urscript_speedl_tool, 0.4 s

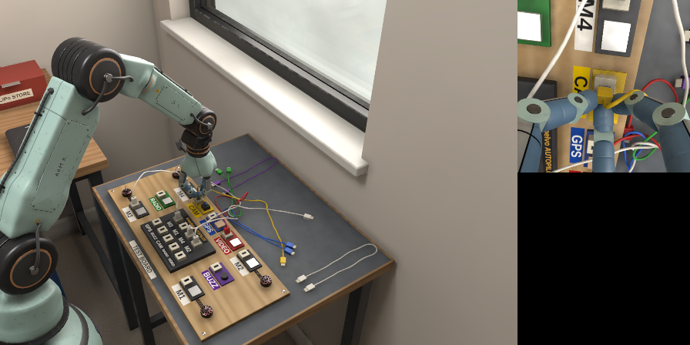R -164 877 1044, -5 100 5, 98 4 18, 2, tips 0 -14 146, 9 9 146, -1 0 143. Base. Camera 934, 0 61 79, 100 0 0

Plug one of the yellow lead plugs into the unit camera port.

speedl(in_tool([0.002, -0.005, 0.013, -0.26, 0.09, -0.23]), a=5)
rq_move(249)
set_thumb([0.000, 0.003, -0.003])
set_index([-0.001, 0.000, -0.003])
set_middle([0.000, 0.000, 0.000])
set_base([0.000, 0.000, 0.000])
